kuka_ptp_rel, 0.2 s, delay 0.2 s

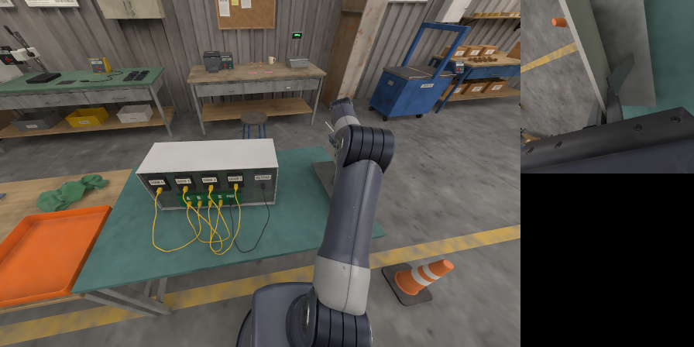R joints 14 52 42 -24 78 -18, 655 -237 275, 4 -41 -91, -13 90 -42, 4. Torso joints 591. Base. Head 0 45. Camera 25 152 760, 71 0 -71, 0 -100 0

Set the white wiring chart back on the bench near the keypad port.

PTP_REL {A1 -0.80, A2 -2.82, A3 3.16, A4 -0.31, A5 3.41, A6 7.54}
GRIP(0.0)
